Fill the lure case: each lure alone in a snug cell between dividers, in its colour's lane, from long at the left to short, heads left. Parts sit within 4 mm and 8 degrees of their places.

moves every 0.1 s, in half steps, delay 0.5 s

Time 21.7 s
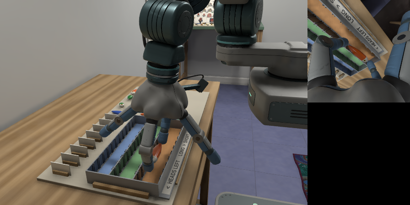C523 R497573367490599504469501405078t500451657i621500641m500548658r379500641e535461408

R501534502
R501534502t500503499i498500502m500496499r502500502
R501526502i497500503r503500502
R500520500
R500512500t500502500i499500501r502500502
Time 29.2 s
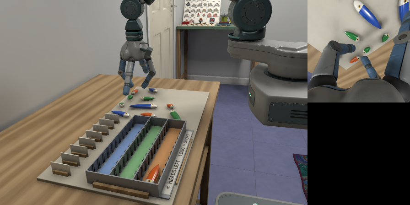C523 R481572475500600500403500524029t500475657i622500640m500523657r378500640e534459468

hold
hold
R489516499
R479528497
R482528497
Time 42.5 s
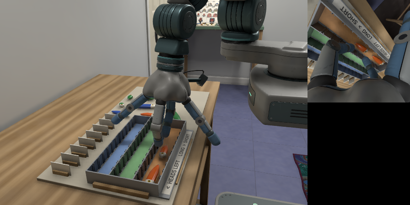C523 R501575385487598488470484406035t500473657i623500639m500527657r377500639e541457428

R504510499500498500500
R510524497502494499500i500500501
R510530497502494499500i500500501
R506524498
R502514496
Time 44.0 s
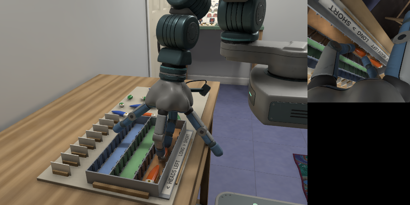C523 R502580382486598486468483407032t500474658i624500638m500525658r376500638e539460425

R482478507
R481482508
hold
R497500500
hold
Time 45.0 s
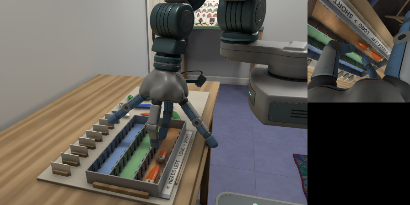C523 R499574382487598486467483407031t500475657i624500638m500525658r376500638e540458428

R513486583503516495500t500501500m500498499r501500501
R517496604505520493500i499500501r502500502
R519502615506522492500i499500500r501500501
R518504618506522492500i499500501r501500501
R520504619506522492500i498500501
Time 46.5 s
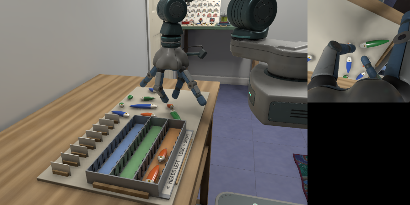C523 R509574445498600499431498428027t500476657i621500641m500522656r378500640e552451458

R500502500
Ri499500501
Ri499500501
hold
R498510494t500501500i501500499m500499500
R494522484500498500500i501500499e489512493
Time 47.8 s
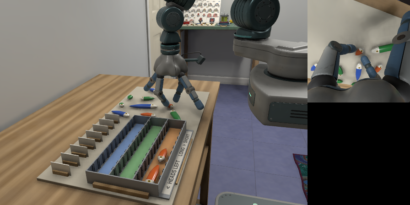C523 R510580451501600500427501431026t500477657i621500641m500521656r378500640e547455460

Rt500505500m500495500
Rt500505500m500495500
Rt500501499i499500501m500498499r501500501
Ri497500503m500498498r503500503
R500500500i496500504r504500503
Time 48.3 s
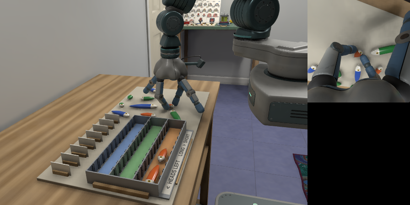C523 R510582450500600500427500431019t500480657i623500638m500519657r376500638e545456459

R500488500i496500504r503500503
R500474503
R495464512500510500500i500500499r502500502
R487462524500524500500r501500500
R473476546500546500500i501500499r499500499
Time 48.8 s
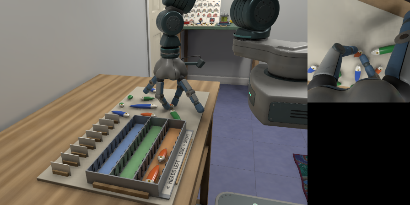C523 R510582450500600500427500431014t500483658i623500639m500516658r377500639e545456459

R463492565500564500500r500500499
R455502577500576500500r501500501
R452504582500580500500i498500501
R452504585501584502500
R453502587501584502500
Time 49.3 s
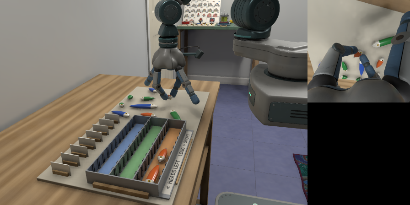C523 R509575453500600500422500437014t500483657i620500642m500516657r381500643e551453461

R452502585501584502500
R452502585500584500500
R450502587500584500500
R452504585501582502500
R458512574503572500500
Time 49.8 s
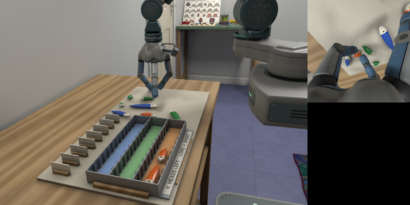C523 R496574475500600500400500509014t500483657i619500642m500516657r382500643e545456469

R467522560501558502500
R480530538501538502500
R490532519501520502500
R495528507
R498522501
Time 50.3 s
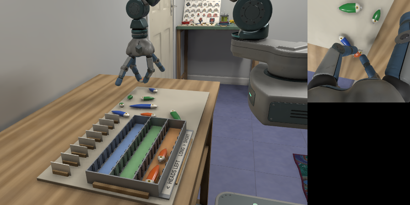C523 R483574498500600500434500575014t500483657i618500642m500516657r382500643e536462479

R500514500
R502508499500500500500i500500501m500499499
Rt500501500m500499500
R500504500t500499500i499500500m500501500
Rt500496500i499500500m500503500
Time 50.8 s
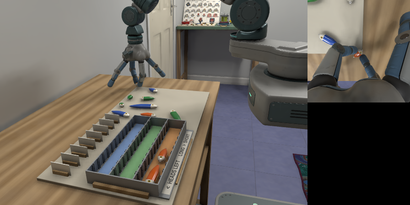C523 R479581505500600500455500589014t500483657i618500642m500516657r382500643e529468484

Rt500494500m500505500
Ri501500499m500505500r499500499
Rt500498500i504500497r497500497
Ri505500496r496500496
Rr496500496
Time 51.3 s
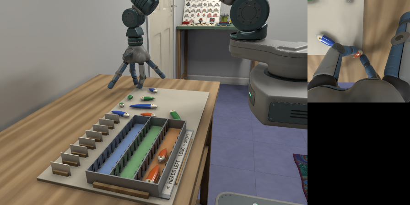C523 R479582505500600500455500589016t500482658i619500643m500517657r382500643e528469484

Ri503500498
Rr498500499
hold
hold
R500488500
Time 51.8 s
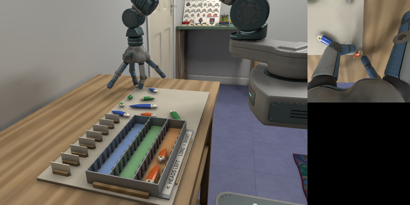C523 R479582505500600500455500589026t500477658i621500641m500522657r380500641e528469484

R500476500500498500500
R502472499500490500500
R500476500502480499500t500494500m500506500e517492499
R501488502500460497500t500491500m500509500
R504496505502442496500
R504502505503428497500
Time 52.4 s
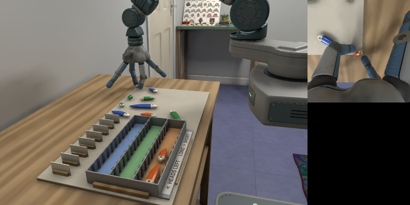C523 R479581505500600500455500589026t500477658i624500638m500522657r376500638e529469484

R503502503503420497500t500499500
R505502506503418497500
R504502505504418499500
R505502503506418500500
R505502503506418500500
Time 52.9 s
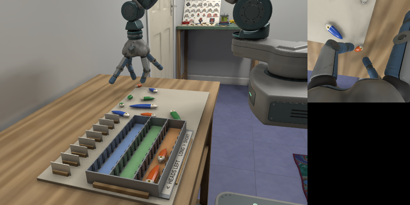C523 R480576505501600501432500573041t500469658i624500638m500530657r376500638e532467483

R505504503504422499500
R504506505504432499500
R501506502503452500500
R501506502501472502500
R500506500501486502500
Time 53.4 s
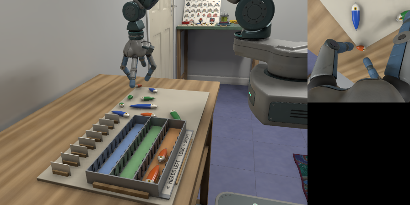C523 R481576506500600506400500507044t500468658i624500638m500531657r376500638e534467483

hold
R500502500500498500500
R500502500
hold
hold
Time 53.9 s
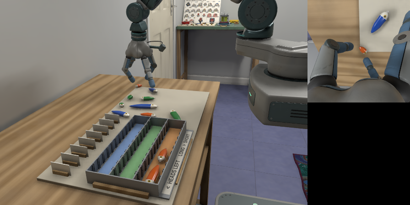C523 R481577507496600508410500456044t500468658i624500638m500531657r376500638e536466483

R494518490500502500500
R487532482
R490532485500502500500
R498522494t500505500m500495500
R503512500
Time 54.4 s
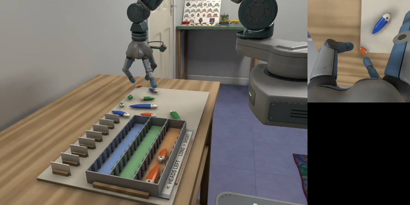C523 R482577507496600508412500453044t500468658i624500638m500531657r376500638e536466483

R500508500t500505500m500495500
Rm500498500
hold
Rt500502499i499500501m500498499r501500501
hold
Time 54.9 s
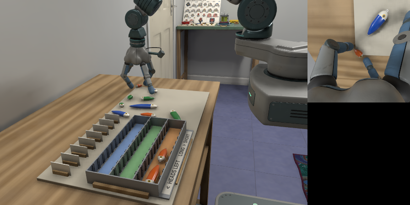C523 R480583505496600508411500455042t500469658i624500638m500531657r376500639e532469483

Ri498500501
Ri499500501r501500501
Rt500501500i498500502
R500494500i498500502
R500478500
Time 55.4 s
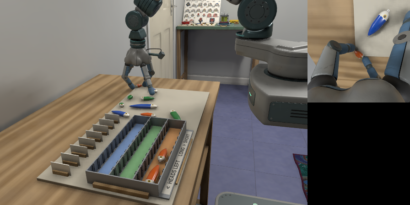C523 R480583505496600508411500455034t500474658i624500638m500527658r376500639e532469483

R505460493500498500500i500500499
R513444484500496500500
R526444462500492500500i500500499
R541456437500486500500e557458468
R553474411502478499500e560462460
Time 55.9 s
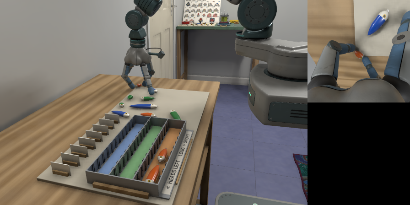C523 R480582505496600508411500455034t500474658i621500641m500527657r378500640e532469483

R561490396502476499500i501500500
R562500387500474500500
R558504383499474498500
R553502382499474498500i499500501
R549502381500474500500
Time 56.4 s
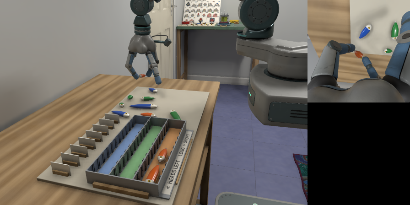C523 R486569495495600508415499448034t500474658i620500641m500527657r378500640e542460478

R543502377500474500500
R536502375499474498500
R528504375499474498500
R521504373500474500500
R511502370500474500500
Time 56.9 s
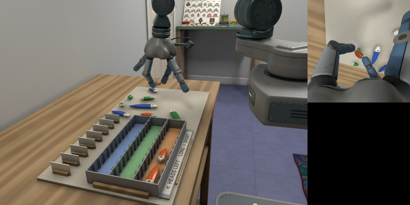C523 R502568464492599507430500429034t500474658i621500641m500527657r378500640e555452466

R500504369499474498500
R489508376499474498500
R483516386500476500500e463518434
R481520409500480500500e468520443
R484518440498488501500
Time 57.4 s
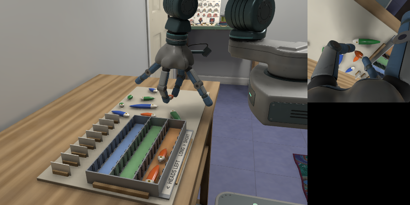C523 R509569435490599506446500416034t500474658i621500641m500527657r378500640e556450454

R489514468498494501500
R494508487
hold
hold
hold
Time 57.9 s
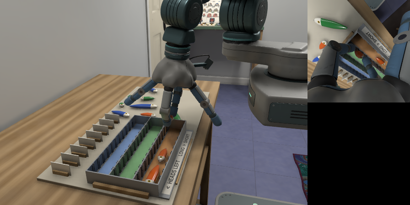C523 R506571402490599505467501406034t500474658i621500641m500527657r378500640e547454436

hold
R501516502
R501528502500498500500
R500534500
R500532500
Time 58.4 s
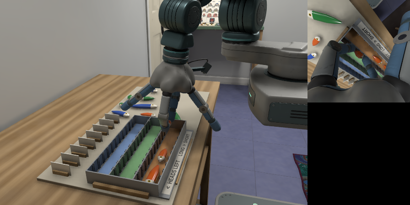C523 R505573399489599504469500405034t500474658i621500641m500527657r378500640e545455432

R500526500
R500520500
R500512500
R500508500m500499500
Rt500501500
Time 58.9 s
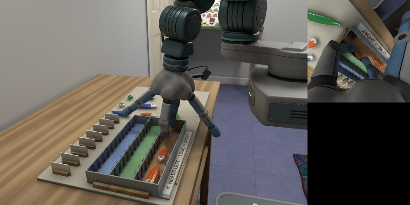C523 R505578400489599504470500405034t500474658i621500641m500527657r378500640e543457430

Rt500499500m500501500
Rt500496500m500503500
Rt500495500m500504500
Rm500503500
hold
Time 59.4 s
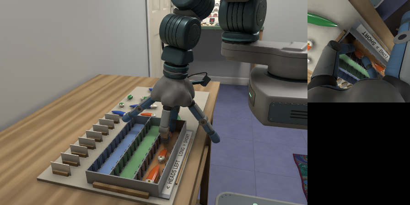C523 R505581400489599504469500405034t500474658i621500641m500527657r378500640e541459428

hold
hold
hold
R500486500
R500468500
R500454506i501500499r499500499
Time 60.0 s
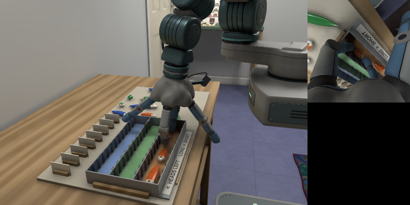C523 R505581400489599504470500405042t500469658i621500641m500531657r378500640e541459428

R494452515t500506500i503500497m500495500r498500498
R485466538499502496500
R474484566498504494500t500506500m500495500
R463496596496506493500t500502499i501500500m500498499
R458502614497508490500t500502499i499500501m500498499r501500501
R456506615497508490500i499500501r501500500
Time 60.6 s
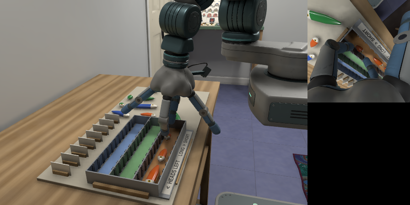C523 R505574400489599504470500405042t500469658i621500641m500531658r378500640e544456431

R460512604498506491500i498500501m500499500r501500501
R471512577498504494500i498500502r502500501
R483512548r502500502
R492508522
R498506507i499500501r501500501
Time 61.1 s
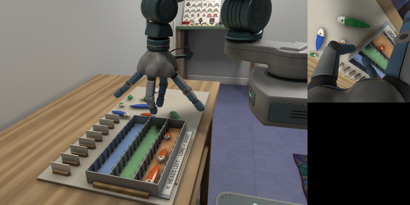C523 R497570422496600501465500406030t500476657i623500639m500525657r377500639e544454445

Ri500500499r501500501
R500502500i501500499
Ri499500500
Ri499500501
Rr500500499
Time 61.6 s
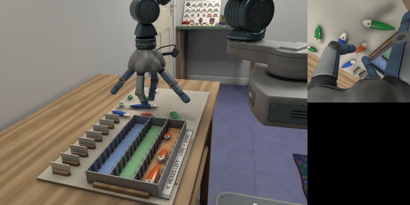C523 R492572437500600500463500407029t500477657i621500641m500524657r379500641e540456453

R500512497t500501500i499500501m500499500
R501528492r501500501
R501538486i498500501
R501540483r502500502
R502532487t500499501i505500496m500500501r496500496
R500524494i504500497
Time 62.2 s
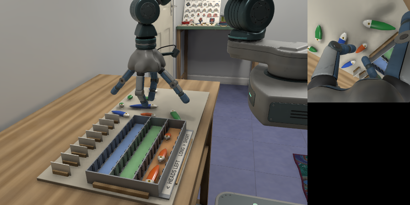C523 R491572437499600500463500407029t500477657i620500641m500524657r380500642e540456453

R500516500t500504500i505500496m500496500
R500510500t500505500m500495500
Rt500505500i501500499m500495500
Rt500505500m500495500
Rt500505500m500495500
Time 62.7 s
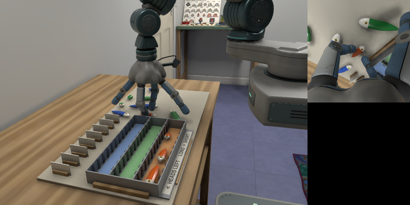C523 R492580434500600500463500407027t500477657i620500642m500524657r380500642e535460449

Rt500501500m500495500
Rt500502499i499500501m500497499r501500502
Ri497500503m500498498r502500502
Ri496500504r504500504
R500500500r504500504
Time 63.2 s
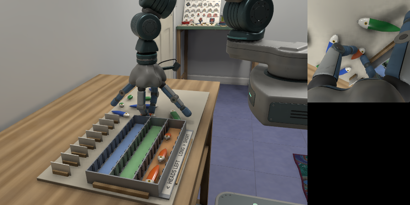C523 R492582434499600500463500407017t500483658i624500638m500518658r376500638e533461449

R500488500i499500501r504500503
R500470500r501500500
R500452503500502500500
R498444507502506499500t500501499r501500501
R495454522500520497500
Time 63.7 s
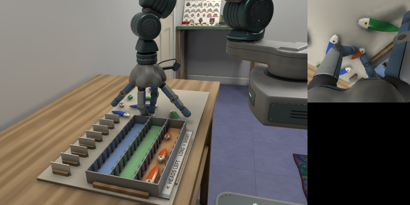C523 R492582434499600500463500407015t500483658i622500640m500518658r378500640e533461449

R494472539499538498500
R489488562500558500500e514500535
R486498580500574500500
R485502588500582500500
R484504589500584500500
